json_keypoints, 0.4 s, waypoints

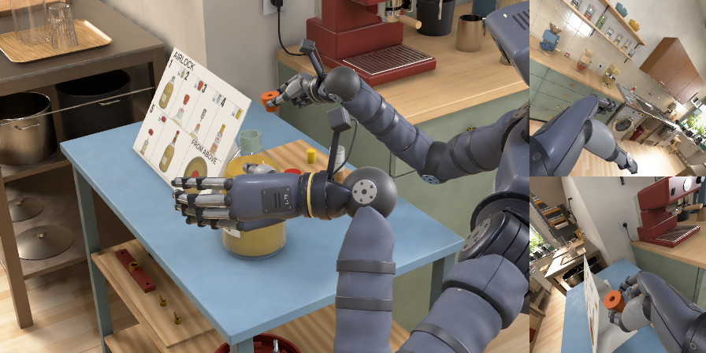R 656 -319 1055, 83 13 -55, 16 -99 0, 16, tips 15 32 124, 15 82 125, 6 45 63, -10 42 56, -22 42 51. L 457 350 1245, 86 -45 -22, -48 -87 -11, 96, tips 15 12 123, 21 -106 124, 4 -106 125, -13 -107 122, -28 -104 102. Base. Camera -15 1232 1799, 36 -80 -49, -92 -40 -3
{"right": {"points": [556.7, -335.3, 1120.7, 652.9, -301.6, 1055.0, 658.7, -337.4, 1055.1], "thumb": [15.0, 31.9, 123.7], "index": [15.4, 81.6, 125.3], "middle": [6.2, 44.6, 63.2], "ring": [-10.3, 41.9, 56.1], "little": [-21.9, 41.6, 50.9]}, "left": {"points": [353.8, 404.4, 1271.3, 429.5, 299.7, 1238.9, 485.5, 400.5, 1251.1], "thumb": [15.0, 12.0, 123.1], "index": [21.1, -105.6, 124.2], "middle": [4.0, -106.2, 125.3], "ring": [-12.6, -106.9, 121.5], "little": [-28.2, -104.4, 102.2]}, "base": [0.0, 0.0, 0.000]}

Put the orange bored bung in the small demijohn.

{"right": {"points": [541.1, -232.4, 1166.1, 625.1, -176.8, 1100.0, 634.8, -195.5, 1099.9], "thumb": [16.0, 40.8, 120.6], "index": [16.1, 71.5, 124.5], "middle": [6.2, 44.9, 63.1], "ring": [-10.5, 41.9, 55.8], "little": [-21.2, 40.9, 51.2]}, "left": {"points": [353.8, 404.4, 1271.4, 429.5, 299.7, 1239.0, 485.4, 400.5, 1251.2]}}
